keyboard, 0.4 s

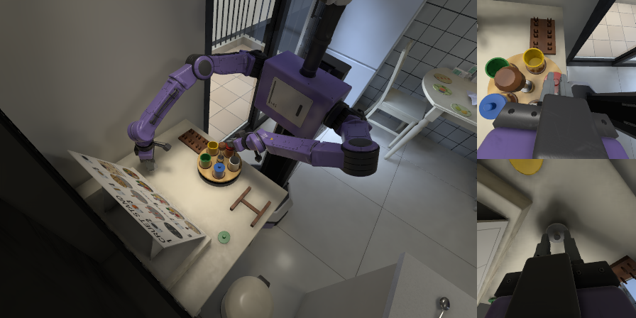R -280 847 588, 0 100 0, -14 0 99, 29. L 70 748 669, -47 71 53, 75 0 66, 13. Base. Camera 885, 11 79 61, 99 -14 0

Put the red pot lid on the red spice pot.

R> f7 s1 L> a1 f8 x13
